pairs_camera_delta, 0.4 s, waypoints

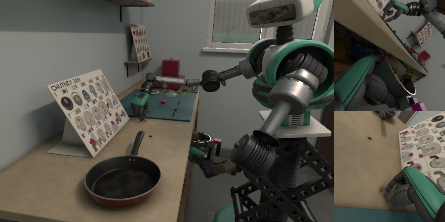R -132 39 1223, -3 95 31, -47 27 -84, 0, tips 15 38 124, 16 56 125, 7 43 74, -10 40 66, -22 39 60. L 162 171 1152, 36 -23 90, 93 14 -34, 96, tips 11 8 124, 21 -112 120, 3 -107 125, -13 -103 122, -28 -101 104. Base. Camera 1244, 3 -95 -32

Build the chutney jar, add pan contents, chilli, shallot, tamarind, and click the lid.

R: position x=+0 y=+0 z=+0 thumb thumb_x=+0 thumb_y=-1 thumb_z=+0 index index_x=-1 index_y=+2 index_z=+0 middle middle_x=+0 middle_y=+0 middle_z=+0 ring ring_x=+0 ring_y=+0 ring_z=+0 little little_x=+0 little_y=+0 little_z=+0 | L: position x=+0 y=-1 z=+0 grip=-9 thumb thumb_x=+4 thumb_y=-34 thumb_z=+3 index index_x=+0 index_y=+18 index_z=+5 middle middle_x=+1 middle_y=+16 middle_z=+1 ring ring_x=+1 ring_y=+5 ring_z=+1 little little_x=+0 little_y=+0 little_z=+1 | base forward=+0 left=+0 turn_left=+0.0
